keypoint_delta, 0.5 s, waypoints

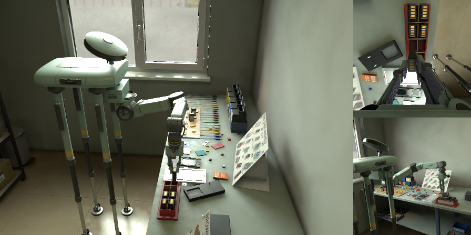R -9 866 1141, -1 100 1, -100 -1 8, 19. Base. Camera 1809, 0 46 89, 100 0 0

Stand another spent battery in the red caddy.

R495511474497500498506501497 B500500500
